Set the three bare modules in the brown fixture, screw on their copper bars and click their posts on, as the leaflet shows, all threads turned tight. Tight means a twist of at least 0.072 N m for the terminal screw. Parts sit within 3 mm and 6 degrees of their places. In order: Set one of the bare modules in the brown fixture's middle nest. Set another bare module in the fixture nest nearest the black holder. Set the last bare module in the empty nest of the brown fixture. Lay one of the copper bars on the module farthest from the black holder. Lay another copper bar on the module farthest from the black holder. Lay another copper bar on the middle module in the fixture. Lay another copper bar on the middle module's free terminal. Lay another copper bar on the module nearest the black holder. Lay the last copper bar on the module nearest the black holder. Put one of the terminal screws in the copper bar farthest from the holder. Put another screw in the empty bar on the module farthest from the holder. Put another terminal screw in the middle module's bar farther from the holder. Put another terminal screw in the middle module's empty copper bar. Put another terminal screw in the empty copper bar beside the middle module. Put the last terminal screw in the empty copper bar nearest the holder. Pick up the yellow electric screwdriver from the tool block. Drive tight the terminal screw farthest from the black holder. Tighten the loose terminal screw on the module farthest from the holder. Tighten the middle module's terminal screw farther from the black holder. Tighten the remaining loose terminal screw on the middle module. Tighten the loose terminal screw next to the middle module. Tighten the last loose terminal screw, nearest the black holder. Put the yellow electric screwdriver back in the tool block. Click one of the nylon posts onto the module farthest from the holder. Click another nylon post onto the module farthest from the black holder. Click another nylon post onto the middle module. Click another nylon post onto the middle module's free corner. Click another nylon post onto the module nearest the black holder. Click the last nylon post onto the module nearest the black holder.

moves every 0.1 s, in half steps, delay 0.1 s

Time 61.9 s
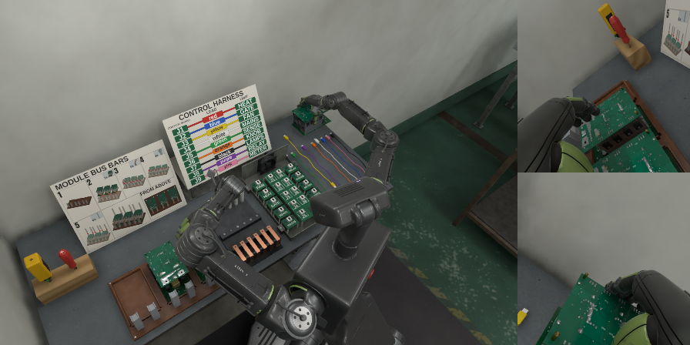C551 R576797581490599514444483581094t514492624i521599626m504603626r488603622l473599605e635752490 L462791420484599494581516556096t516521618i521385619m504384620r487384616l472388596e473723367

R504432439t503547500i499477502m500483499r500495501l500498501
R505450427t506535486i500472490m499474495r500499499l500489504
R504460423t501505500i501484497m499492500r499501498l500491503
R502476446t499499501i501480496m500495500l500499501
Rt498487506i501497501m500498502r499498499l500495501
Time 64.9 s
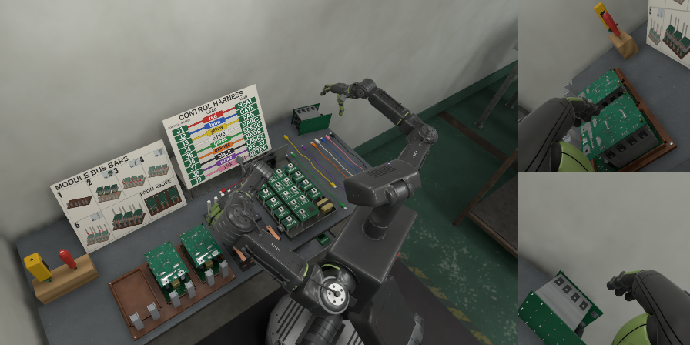C551 R603782583490598514444483581096t515481619i521613620m504613622r487613618l472611597e670751499 L488791437484599494581516556096t516521618i521385619m504384620r487384616l472388596e497723383

B481445500
B481448500
B482452500
B484457500
B487463500
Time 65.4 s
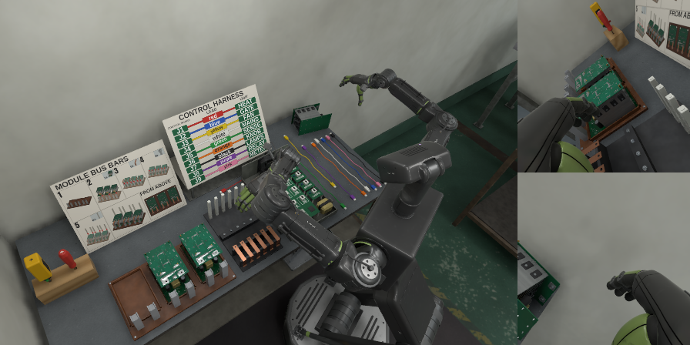C551 R629782601490598514444483581096t515481619i521613620m504613622r487613618l472611597e699751519 L515791456484599494581516556096t516521618i521385619m504384620r487384616l472388596e525723403

B490471500
B493480500
B496489501
hold
hold
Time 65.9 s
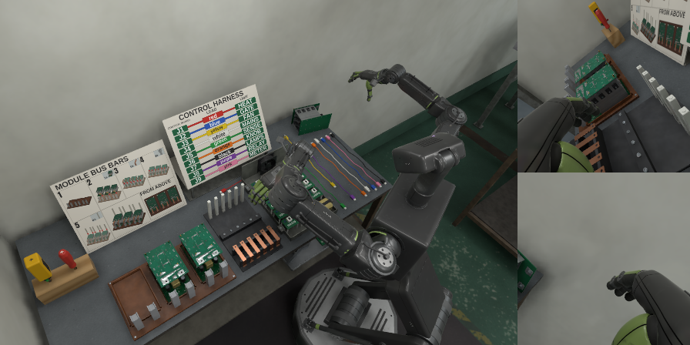C551 R637782607490598514444483581096t515481619i521613620m504613622r487613618l472611597e707751525 L523791462484599494581517556096t516521618i521385619m504384620r487384616l472388596e533723408

hold
hold
hold
hold
hold
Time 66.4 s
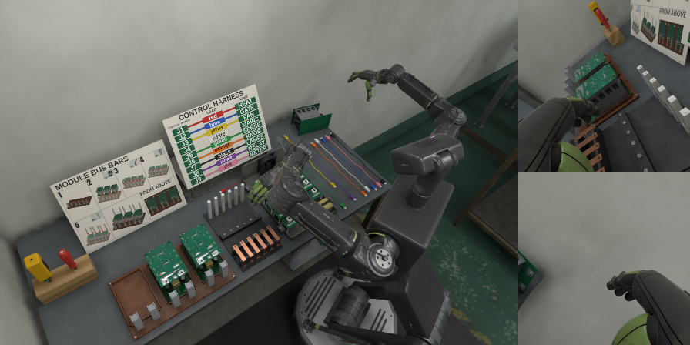C551 R637782607490598514444483581096t515481619i521613620m504613622r487613618l472611597e707751525 L523791461484599494581516556096t516521618i521385619m504384620r487384616l472388596e534723409

hold
R486498495500502500500
R471502492500504500500
R448508488500506500500
R429512486500508500500
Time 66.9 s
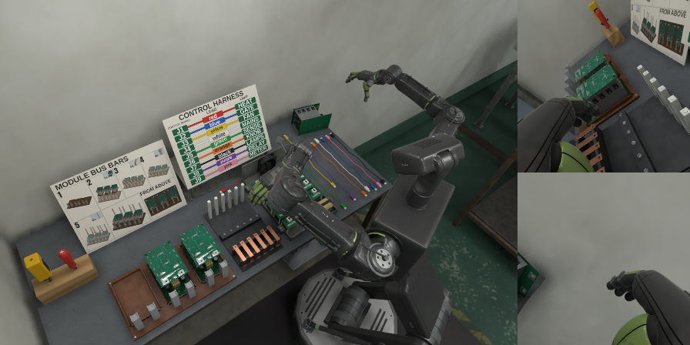C551 R633783606490598514445483582096t515481619i521613620m504613622r487613618l472611597e706751526 L522791461484599494581516556096t516521618i521385619m504384620r487384616l472388596e534723409

R414514484500510500500
R408516483500510500500
R405516480500510500500 L501498498
R407516481500512500500
R407514481500512500500
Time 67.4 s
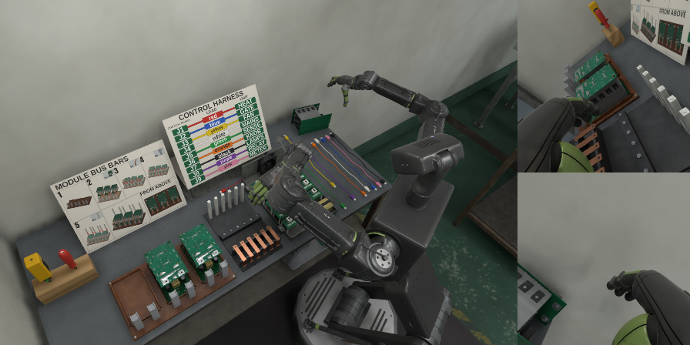C551 R606789602492599515454483587096t515481619i521613620m504613622r487613618l472611597e688751535 L523791461485599494581516556096t516521618i521385619m504384620r487384616l472388596e534723409

R408516483500510500500
R407516481500510500500e414500520 Le500502502
R409518483500510500500e413500515
R426526485500508500500
R446540488500506500500
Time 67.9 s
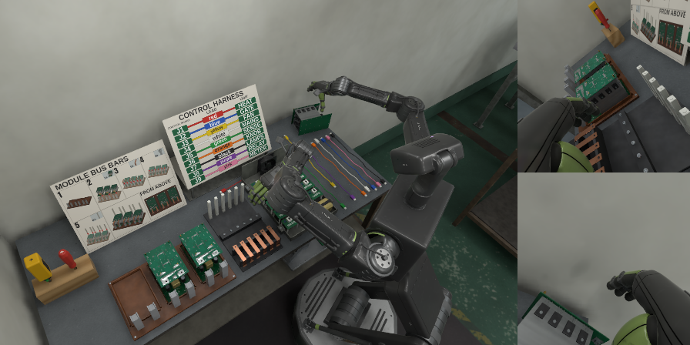C551 R582795598494599515462484591096t515481619i521613620m504613622r487613618l472611597e667752540 L522791461485599494581516556096t516521618i521385619m504384620r487384616l472388596e534723409

R472538494502504500500
R491528496
R501514496
hold
hold
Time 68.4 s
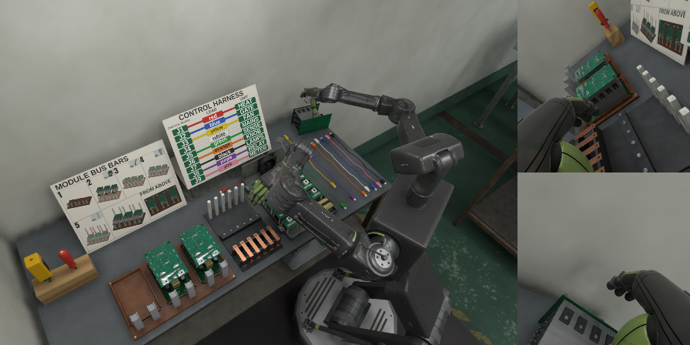C551 R578802597494599515464483592096t515481619i521613620m504613622r487613618l472611597e663755540 L523791461484599494581516556096t516521618i521385619m504384620r487384616l472388596e534723409

hold
R501506496
R501518496
R502532493
R501538494
R501542496
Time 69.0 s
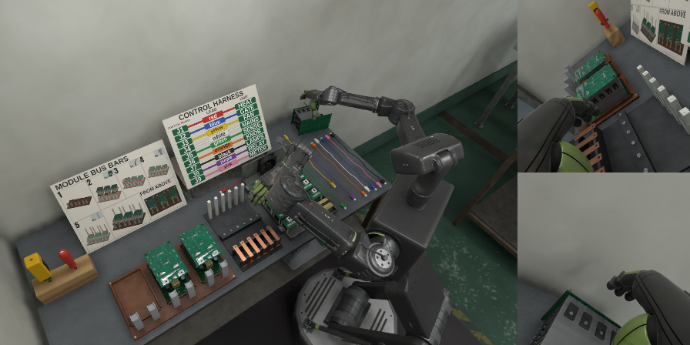C551 R579807597494599515464483592096t515481619i521613620m504613622r487613618l472611597e663757540 L523791461484599494581516556096t516521618i521385619m504384620r487384616l472388596e534723409

R500540498
R501534496
R501522496
R501510498
hold
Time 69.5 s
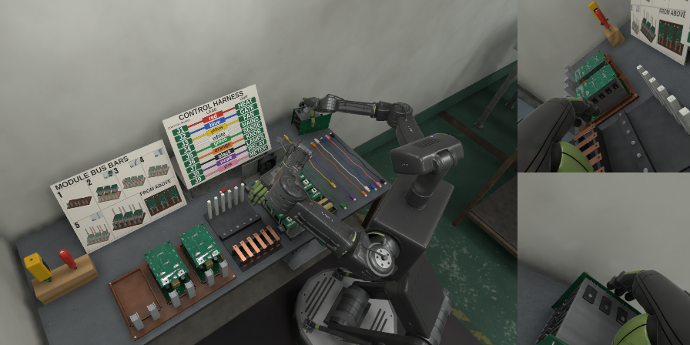C551 R579817597494599515464484592096t515481619i521613620m504613622r487613618l472611597e663760540 L523791461485599494581516556096t516521618i521385619m504384620r487384616l472388596e534723409

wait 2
R501496496
R501494494t500504503i500494504m500495503r500496503l500495504
hold
Rt500505503i500494503m500495503r500495503
Rt500508503i500495502m500494501r500494502l500494504
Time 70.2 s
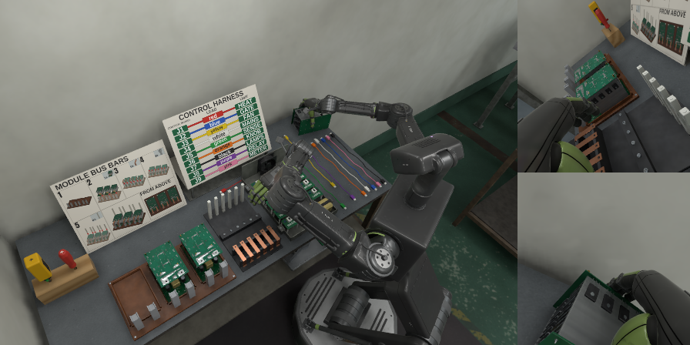C551 R579816596494599515464483592096t515484621i521608623m504609624r487610620l472607601e663760540 L523791461484599494581516556096t516521618i521385619m504384620r487384616l472388596e534723409

Rt500503501i500500501m500494501r500494501
hold
Rm500494500r500495500l500496502
Rr500495500
Rm500495500r500495500
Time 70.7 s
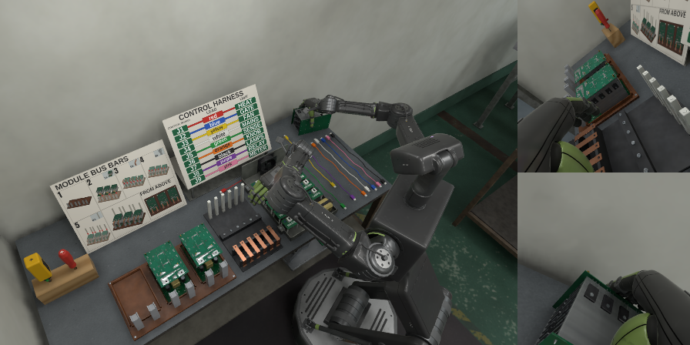C551 R579816596494599516464483592096t515486622i521609623m504601625r487602622l472600604e663760540 L523791461485599494581516556096t516521618i521385619m504384620r487384616l472388596e534723409

Rm500495500r500495500l500505497
Rm500495500r500495500l500506497
Rm500495500r500495500
Rt500509502i500493502m500498500r500499500
Rt500527505i499484505m500494500r500498500l500499500
